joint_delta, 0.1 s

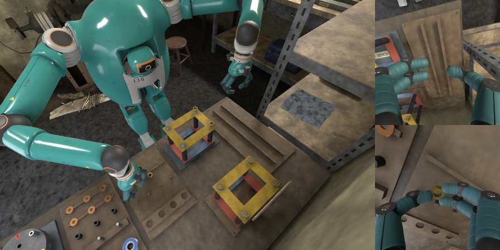R joints 68 64 -66 94 81 -80 -80, 486 -287 29, 1 0 -100, -56 83 -1, 11, tips 0 -16 129, 12 15 131, -12 9 130. L joints 88 71 -69 107 -84 88 130, 454 241 176, 1 -1 -100, 26 97 0, 27, tips 0 23 129, 12 -22 130, -12 -22 130. Torso joints 476. Base. Camera 794 -251 705, -49 34 -80, 62 79 -5

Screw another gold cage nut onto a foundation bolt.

R542478507520519457455489t500503499i500497499m500498499 Lt500500501i500500500m500500500
